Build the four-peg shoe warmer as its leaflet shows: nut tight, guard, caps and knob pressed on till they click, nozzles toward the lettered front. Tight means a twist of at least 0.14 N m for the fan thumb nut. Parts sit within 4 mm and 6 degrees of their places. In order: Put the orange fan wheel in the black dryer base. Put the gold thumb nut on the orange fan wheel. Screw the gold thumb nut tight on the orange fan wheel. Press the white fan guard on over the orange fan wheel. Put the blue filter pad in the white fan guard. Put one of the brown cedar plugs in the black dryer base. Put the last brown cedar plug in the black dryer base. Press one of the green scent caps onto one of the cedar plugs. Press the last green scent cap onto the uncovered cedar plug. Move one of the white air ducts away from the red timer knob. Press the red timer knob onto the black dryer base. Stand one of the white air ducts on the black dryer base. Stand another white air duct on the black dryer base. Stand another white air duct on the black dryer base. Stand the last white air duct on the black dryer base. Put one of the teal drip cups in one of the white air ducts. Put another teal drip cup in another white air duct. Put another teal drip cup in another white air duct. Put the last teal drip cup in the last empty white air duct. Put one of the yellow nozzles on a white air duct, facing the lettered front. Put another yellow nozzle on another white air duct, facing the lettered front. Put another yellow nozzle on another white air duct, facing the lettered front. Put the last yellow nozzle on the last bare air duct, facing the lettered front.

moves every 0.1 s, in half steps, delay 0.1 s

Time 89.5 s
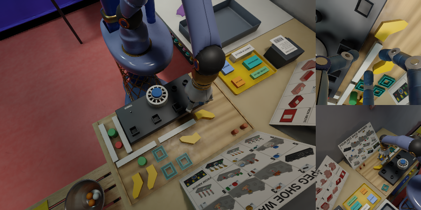C567 R527642310500600499546499411036t500475646i523513647m477513646e501539380

R608528449495498495500t500502499i497498499m502498499
R604532447495498495500t500506498i492496497m507496497
R602534447495498495500t500500501i499500500m500501500
R600538448495498495500t500497501m498501501
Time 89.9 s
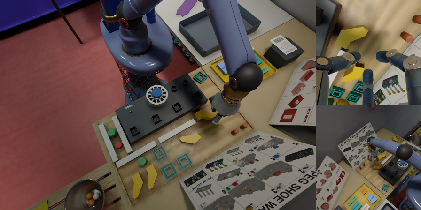C567 R553649298502600496548496412026t500479645i518511645m482511644e518557369

R594542451i504502502m497502502
R579546457i502501501
R556544468495500497500
R530538482
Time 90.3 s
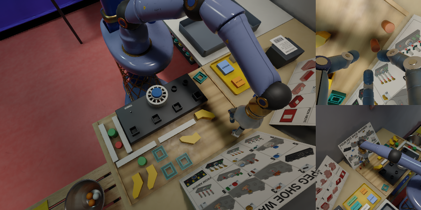C567 R570659289503600495548494413034t500475646i521512646m478513646e525576359

R509526493
R499512496
R500502498500500498500
hold
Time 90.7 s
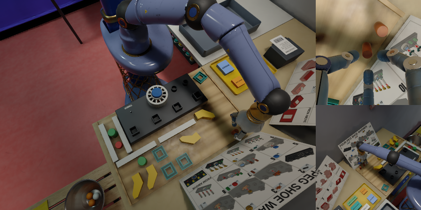C567 R572663288504600494548493413034t500475646i521512646m478513646e526578358

hold
hold
R498508500
R500516500
R500526500
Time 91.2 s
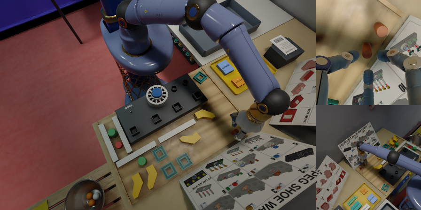C567 R572663288504600494548493413034t500475646i521512646m478513646e526578358

R500530500
R500528500
R500520500
R500510500
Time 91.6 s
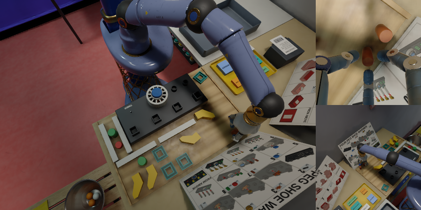C567 R572669288504600494548493413034t500475646i521512646m478513646e527581357

hold
hold
Rt500502500i498499500m502499500
Rt500504500i496498500m504498500
Rt500504500m504498500
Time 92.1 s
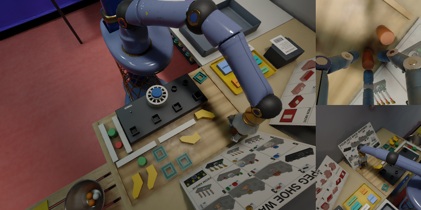C567 R572670288504600494548493413033t500475646i521512646m479512646e527581357

Rt500504500i496498500m504498500
Rt500504500i496497500m504498500
Rt500504500i496497500m504497500
Rt500504500i496497500m504497500
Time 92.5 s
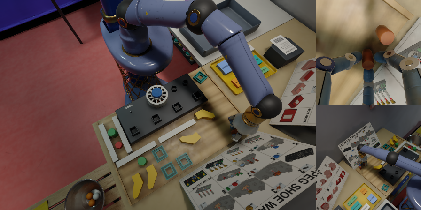C567 R572670288504600494548493413022t500481646i516510647m484510646e527581357

Rt500504500i496498500m504497500
Rt500501500i497499499m502499499
Rt500505497i492496495m507496495
Rt500509495i487493492m512493492
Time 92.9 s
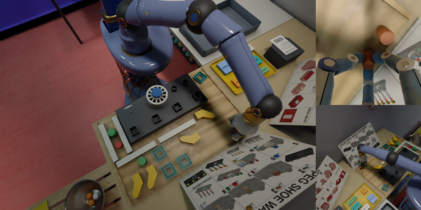C567 R572670288504600494548493413017t500483647i514508647m486508647e527581357

Rt500510495i487492493m513493493
Ri488493493
R498496500
R498486502
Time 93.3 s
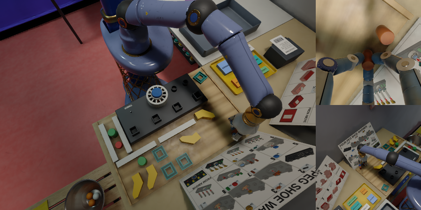C567 R572670288504600494548493413015t500484646i513507646m487508646e527581357

R493472505
R472460520e494450529
R449454537502498500500e488424546
R429450556e474404556
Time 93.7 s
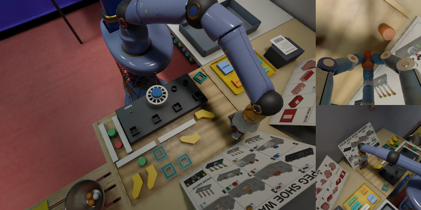C567 R568664291504600494548493413015t500484646i513507646m487508646e525571363

R416454566502498502500
R411458571502496502500
R409460573
R408464577503496504500
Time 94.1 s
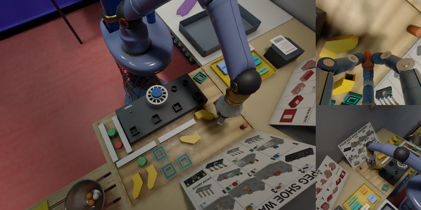C567 R552655303505600495550493414015t500484646i513507646m487508646e517554372

R410468577
R410470577505496503500
R408472579505496505500e427446553
R408480577e422452551
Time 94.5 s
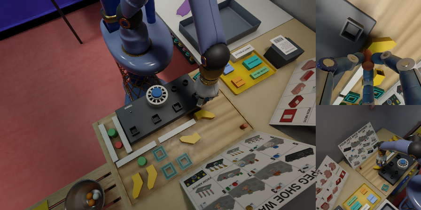C567 R530647322505600496552494415015t500484646i513507646m487508646e497535387

R410488579503498504500
R417506572503498504500
R432522560
R459528538
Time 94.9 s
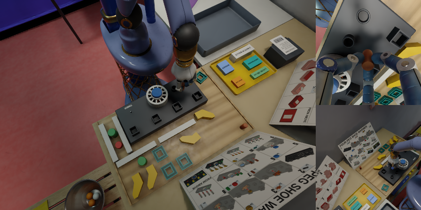C567 R511646338504600496554495416015t500484646i513507646m487508646e479528394

R480526517
R493516505t500510495m511492494
R498506502502500502500
R500500502
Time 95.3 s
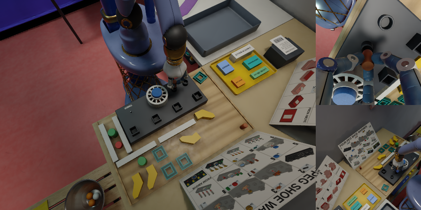C567 R507650341503600497554496416015t500484646i513507646m487508646e480528393

hold
R500500500
R500504500
R502510500498500502500
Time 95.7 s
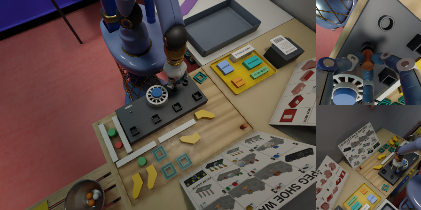C567 R507650342502600498554497416015t500484646i513507646m487507646e480528393

R502512498
R500510498500500502500
R500510500
R500512500
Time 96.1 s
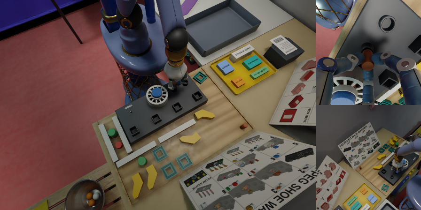C567 R507653341501600497554497416015t500484646i513507646m487507646e484529392

R500512500
R500510500
R500510500
R500510500i489493494
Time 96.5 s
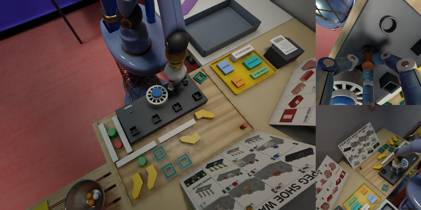C567 R507655341500600497554498416015t500484646i513507646m487507646e486530391

R500510500
R500510500
R500512500
R500512500
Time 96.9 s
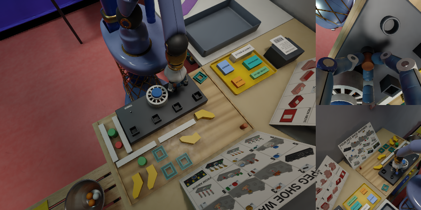C567 R507658341500600497554498416015t500484646i513507646m487507646e488531390

R500508500
R500500500
hold
hold
hold
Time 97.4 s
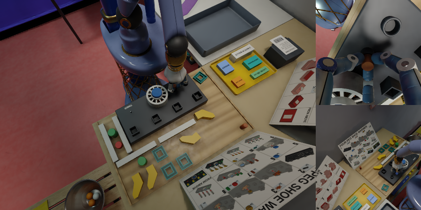C567 R507659341500600497554498416015t500484646i513507646m487507646e489531390

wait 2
Rt500509496i490494495m511493494
Rt500504498i496497498m505497498
Rt500499500i501500500m499500500
Rt500499500
Rt500499500i501501500m499501500
Rt500498500i502501500m498501500
Rt500496500i503502500m497502500
hold
Ri503502500m497502500
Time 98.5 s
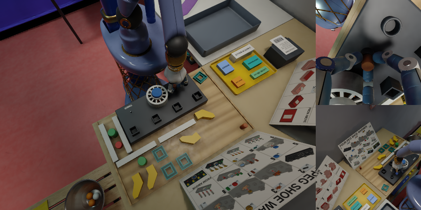C567 R507659341500600497554498416022t500480646i516508646m484509646e489531390

Ri503502500
hold
R500498500t500499500
Rm499501500
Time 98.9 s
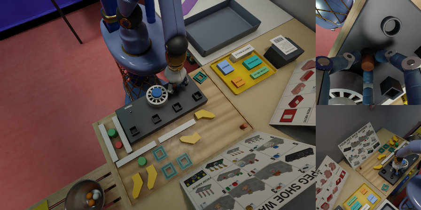C567 R507659341500600497554498416028t500478646i519511646m481511646e489531390

R500490500
R500476500
R507460495498500500500
R519448489498498500500t500498500i502502500m498501500
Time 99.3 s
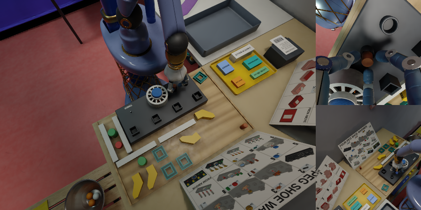C567 R508654341501600497554497416030t500477646i520511646m480512646e485529392

R543454472500494500500
R568470454500490500500
R591486441498486500500
R598496436496480501500
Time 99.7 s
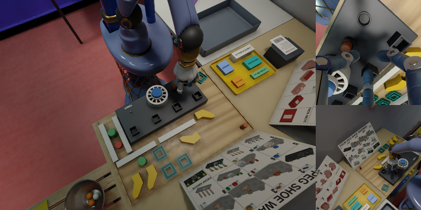C567 R519647334501600496559497419034t500475646i521512646m478512646e487530392

R600502434496476499500
R602506433496472499500
R602508433495470497500e567552458
R602508435495468493500e557552458
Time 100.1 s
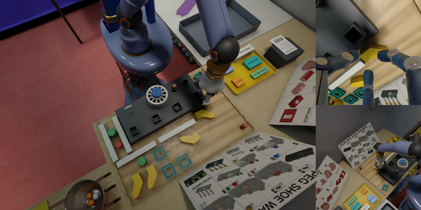C567 R541647319500600495573496431034t500475646i522513646m478513646e504539384

R602508437495468493500
R602510437495472493500
R603520439495478493500
R599528442495482495500
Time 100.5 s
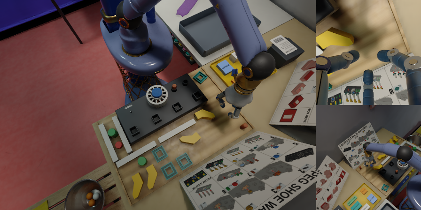C567 R564650306505600493586492449034t500475646i522513646m478513646e516552374

R588538447495488495500
R572548454497492496500
R546546469
R520538485
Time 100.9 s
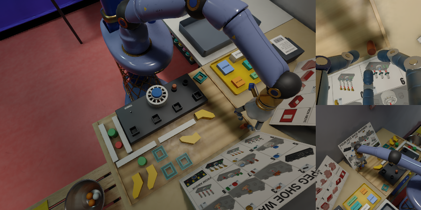C567 R581659296507599493589491456034t500475646i522513646m478513646e526572362

R505522495497500496500
R502508498
hold
hold
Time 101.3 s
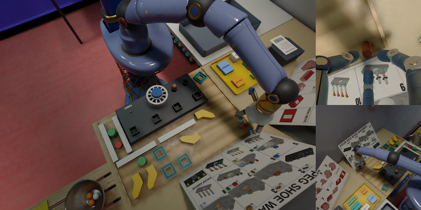C567 R583663294508599492589489456034t500475646i522513646m478513646e527577360

R500506502
R501514504
R500524502
R500530500
R500526500
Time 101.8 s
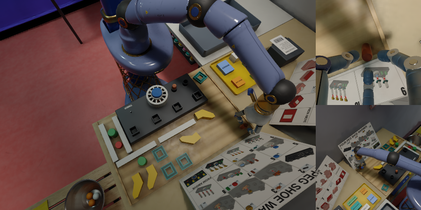C567 R583667295508599491589489456034t500475646i522513646m478513646e528579360

R500516500
R498508500
hold
hold
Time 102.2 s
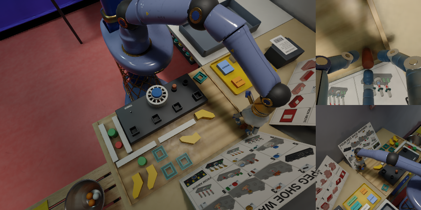C567 R583670295508599491589489456034t500475646i522513646m478513646e528580360

Rt500502500i499499500m502499500
Rt500504500i497498500m504498500
hold
Rt500504500i497498500m504498500
Rt500504500i497498500m504498500
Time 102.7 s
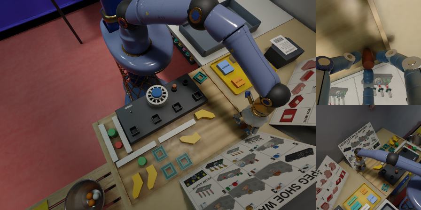C567 R583670295508599491589489456027t500479646i519511646m482511646e528580360

Ri497498500m504498500
Rt500504500i497498500m504498500
Rt500504500i497498500m504498500
Ri496498500m504497500
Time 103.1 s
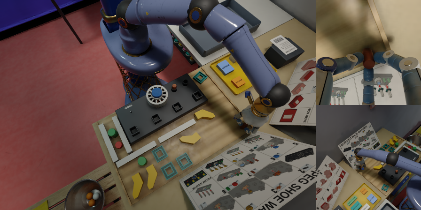C567 R583670295508599491589489456018t500483646i516509646m486509647e528580360

Rt500501500i498499499m502498499
Rt500505497i493496496m507495495
Rt500509495i488493493m512493492
Rt500510495i487493493m513493492
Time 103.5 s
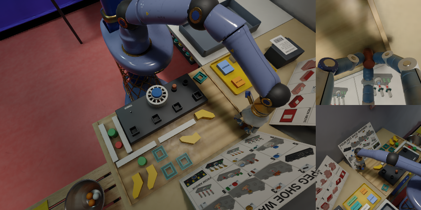C567 R583670295508599491589489456016t500484646i515508646m487507646e528580360

hold
hold
R498486502
R493470505
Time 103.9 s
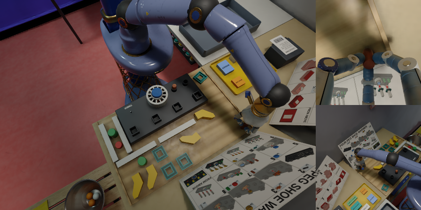C567 R583669295508599491589489456015t500485646i514508646m487507646e528579360

R472454520
R449446537e478416543
R429442552502500502500e467404555
R418446564502498502500
